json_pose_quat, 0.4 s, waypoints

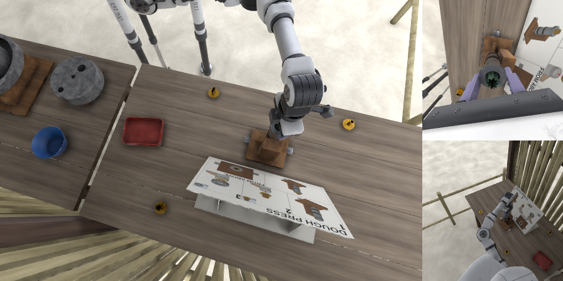R 716 365 210, -1 -1 -100, 100 1 -1, 53. Base. Camera 939 178 901, -29 -3 -96, 11 99 -6
{"arm": {"position": [0.716, 0.365, 0.210], "rotation": [0.001, 0.705, 0.709, -0.005], "gripper": 0.053}, "base": [0.000, 0.000, 0.000]}

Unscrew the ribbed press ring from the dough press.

{"arm": {"position": [0.717, 0.365, 0.210], "rotation": [-0.001, 0.324, 0.946, -0.003], "gripper": 0.043}}
